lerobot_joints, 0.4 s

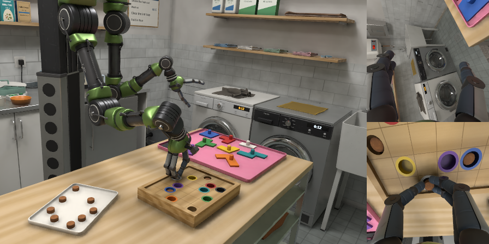R joints 34 23 84 42 -104 99, 550 -448 50, 0 0 -100, -51 -86 0, 10, tips 0 -14 144, 12 11 145, -12 15 146. L joints 4 -8 138 -2 -106 5, 519 271 194, 88 16 -44, -44 -8 -90, 126, tips 0 75 145, 12 -74 147, -12 -74 147. Torso joints 661. Base. Camera 685 -1443 548, -12 95 -29, 99 15 7
{"right_j1.pos": 33.7, "right_j2.pos": 22.6, "right_j3.pos": 84.3, "right_j4.pos": 41.7, "right_j5.pos": -104.4, "right_j6.pos": 98.8, "right_grip.pos": 8, "right_thumb_x.pos": 0.0, "right_thumb_y.pos": -14.1, "right_thumb_z.pos": 144.3, "right_index_x.pos": 11.5, "right_index_y.pos": 10.6, "right_index_z.pos": 144.8, "right_middle_x.pos": -11.5, "right_middle_y.pos": 15.3, "right_middle_z.pos": 146.2, "left_j1.pos": 4.4, "left_j2.pos": -8.2, "left_j3.pos": 138.0, "left_j4.pos": -2.3, "left_j5.pos": -106.0, "left_j6.pos": 4.7, "left_grip.pos": 100, "left_thumb_x.pos": 0.0, "left_thumb_y.pos": 75.2, "left_thumb_z.pos": 145.4, "left_index_x.pos": 11.5, "left_index_y.pos": -74.1, "left_index_z.pos": 146.5, "left_middle_x.pos": -11.5, "left_middle_y.pos": -74.1, "left_middle_z.pos": 146.5, "t1.pos": 660.9, "forward.pos": 0.0, "left.pos": 0.0, "turn_left.pos": 0.0}

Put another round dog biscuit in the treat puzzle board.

{"right_j1.pos": 33.7, "right_j2.pos": 22.6, "right_j3.pos": 84.3, "right_j4.pos": 41.7, "right_j5.pos": -104.4, "right_j6.pos": 98.8, "right_grip.pos": 15, "right_thumb_x.pos": 0.0, "right_thumb_y.pos": -19.1, "right_thumb_z.pos": 144.5, "right_index_x.pos": 11.5, "right_index_y.pos": 15.9, "right_index_z.pos": 144.5, "right_middle_x.pos": -11.5, "right_middle_y.pos": 20.3, "right_middle_z.pos": 146.3, "left_j1.pos": 4.4, "left_j2.pos": -8.2, "left_j3.pos": 138.0, "left_j4.pos": -2.3, "left_j5.pos": -106.0, "left_j6.pos": 4.7, "left_grip.pos": 100, "left_thumb_x.pos": 0.0, "left_thumb_y.pos": 75.2, "left_thumb_z.pos": 145.4, "left_index_x.pos": 11.5, "left_index_y.pos": -74.1, "left_index_z.pos": 146.5, "left_middle_x.pos": -11.5, "left_middle_y.pos": -74.1, "left_middle_z.pos": 146.5, "t1.pos": 661.0, "forward.pos": 0.0, "left.pos": 0.0, "turn_left.pos": 0.0}
